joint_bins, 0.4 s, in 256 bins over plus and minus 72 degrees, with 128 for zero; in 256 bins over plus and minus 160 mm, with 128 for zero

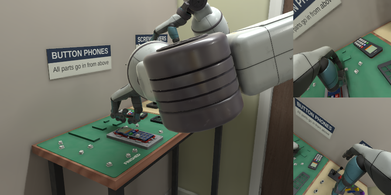R joints 84 25 -36 118 33 -115 47, 711 -82 1058, 0 0 -100, 100 0 0, 119, tips 21 -14 152, 30 130 154, 6 130 155. L joints 94 54 -79 114 38 -72 69, 732 200 827, 0 0 -100, -100 -5 0, 1, tips 24 -42 133, 27 -74 136, 8 -54 93. Torso joints 408. Camera 254 901 1146, 47 -84 -25, -87 -49 -1

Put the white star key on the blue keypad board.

128 128 128 128 128 128 128 255 128 128 128 128 128 128 128 128 128 127 125 128 124 126 129 128 3 128 128 128 128 128 128 128 128 128 128
